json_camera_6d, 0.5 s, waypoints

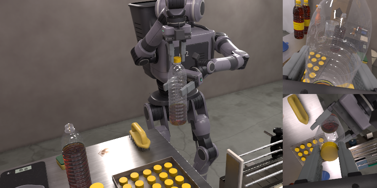R 133 -134 1029, 7 91 40, 98 -13 13, 31. L 128 -19 1067, -71 47 -52, -68 -24 69, 74. Camera 692, -7 -92 -39
{"right": {"position": [0.133, -0.134, 1.029], "rotation": [-0.176, -0.381, 0.908, 0.982, -0.133, 0.134], "gripper": 0.031}, "left": {"position": [0.128, -0.019, 1.067], "rotation": [-0.200, -0.847, -0.493, -0.677, -0.244, 0.694], "gripper": 0.074}}

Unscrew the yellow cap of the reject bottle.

{"right": {"position": [0.134, -0.134, 1.030], "rotation": [-0.273, -0.361, 0.892, 0.960, -0.169, 0.225], "gripper": 0.000}, "left": {"position": [0.128, -0.019, 1.067], "rotation": [-0.199, -0.847, -0.492, -0.678, -0.243, 0.694], "gripper": 0.071}}
